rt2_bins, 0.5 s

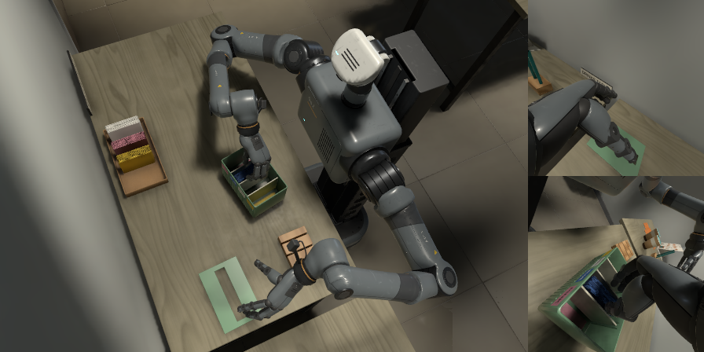R 329 -19 931, 32 5 -94, -30 95 -5, 31, tips 17 23 123, 26 71 124, 6 71 124, -15 69 121. L 477 332 1041, 54 -51 -67, -62 -78 10, 96, tips 17 13 122, 29 -106 123, 6 -107 125, -18 -107 121. Base. Camera 584 491 2158, -21 -35 -91, -92 39 6

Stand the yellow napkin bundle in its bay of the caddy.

0 130 127 139 128 128 128 167 129 126 128 127 128 129 128 129 129 128 130 128 128 128 128 128 128 128 0 128 128 128 128 128 128 128 128 128 128 128 128 128 128 128
